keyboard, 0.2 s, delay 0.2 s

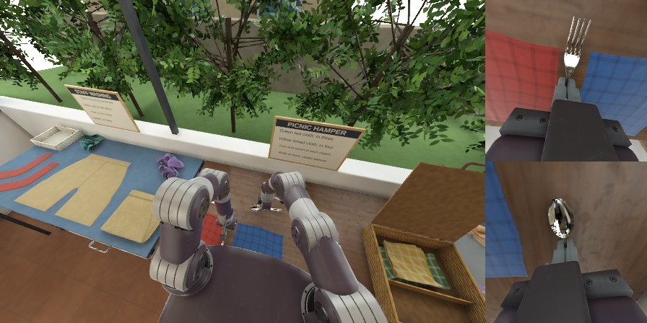R 131 918 443, -1 100 0, 6 0 100, 5. L -82 917 322, 0 100 1, 96 0 -29, 7. Base. Head 15 48. Camera 961, 0 75 67, 100 0 0

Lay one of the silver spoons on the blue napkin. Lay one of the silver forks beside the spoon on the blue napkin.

R> a5 r9 s19 e1 x5 L> a3 r11 s1 e8 x6
